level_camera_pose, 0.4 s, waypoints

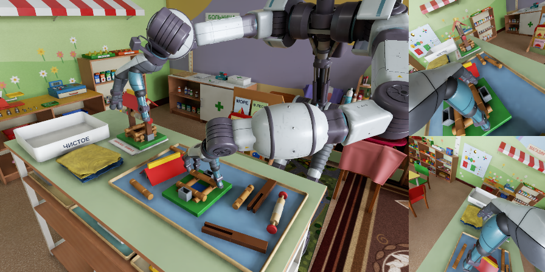R -215 254 682, -12 98 -13, -78 -1 62, 119, tips 21 -14 152, 30 130 154, 6 130 155. L 9 503 714, 12 98 15, 69 2 -72, 109, tips 22 7 154, 29 -117 157, 6 -129 154. Camera 563, 0 44 90, 100 -1 0
R446564421488598487422499562119t500500500i500500500m500500500 L502626428512598515569502428109t500500500i500500500m500500500

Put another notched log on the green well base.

R446563421 L502628428512598515570503428094t500498500i500499500m500503500
